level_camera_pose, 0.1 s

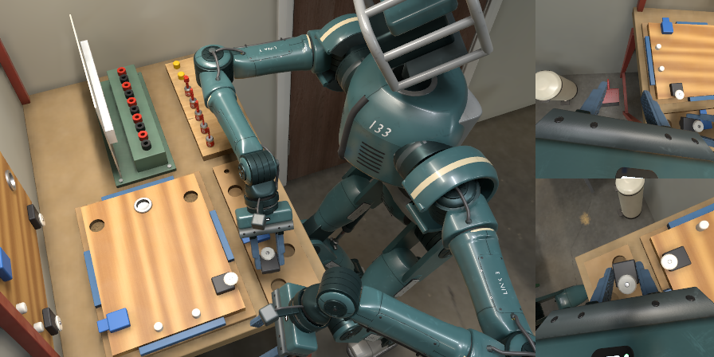R -1 1006 543, 10 85 -52, -98 0 -19, 39. L -18 928 341, -59 80 -7, -10 1 99, 60. Base. Camera 1079, 0 80 60, 100 0 0
R500752386510585448402500481039 L496732335441580493490501599060 B500500500

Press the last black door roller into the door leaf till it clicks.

R492752394498585447400500505000
